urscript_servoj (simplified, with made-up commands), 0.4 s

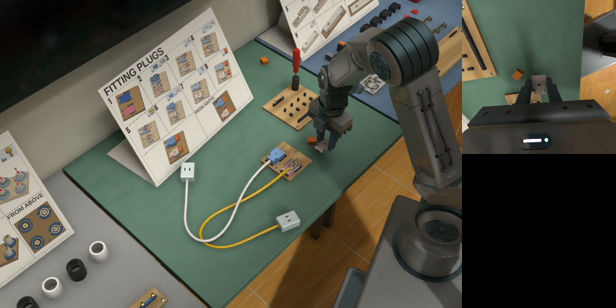R joints 0 22 -37 128 23 36 59, 385 -203 815, 0 0 -100, -92 39 0, 29. Torso joints 411. Base. Camera 146 788 1932, 30 -57 -76, -90 -44 -2
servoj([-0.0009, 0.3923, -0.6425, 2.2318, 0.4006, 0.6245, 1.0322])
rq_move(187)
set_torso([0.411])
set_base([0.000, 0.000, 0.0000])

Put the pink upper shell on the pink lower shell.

servoj([-0.1886, 0.4047, -0.6157, 2.1783, 0.3694, 0.6670, 1.2142])
rq_move(255)
set_base([0.000, 0.000, 0.0001])
